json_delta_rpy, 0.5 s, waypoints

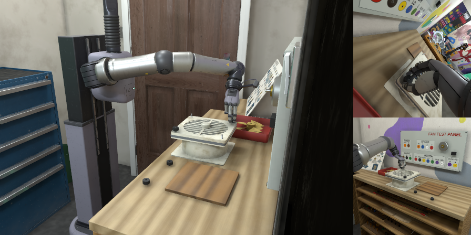R 597 -21 110, 0 0 -100, 6 -100 0, 16, tips 13 25 104, 20 54 105, 5 54 105, -9 36 47. Base. Camera 777 -1035 463, -36 87 -33, 92 38 0

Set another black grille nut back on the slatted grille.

{"arm": {"position": {"x": 0.3, "y": -0.3, "z": -0.9}, "rotation": {"roll": -0.1, "pitch": 0.0, "yaw": 52.3}, "grip": 0.31, "thumb": {"thumb_x": 0.0, "thumb_y": -4.6, "thumb_z": 0.1}, "index": {"index_x": 0.2, "index_y": 4.5, "index_z": 0.2}, "middle": {"middle_x": 0.0, "middle_y": 4.5, "middle_z": 0.1}, "ring": {"ring_x": 0.0, "ring_y": -1.0, "ring_z": 3.0}}, "base": {"forward": 0.1, "left": 0.2, "turn_left": 0.0}}
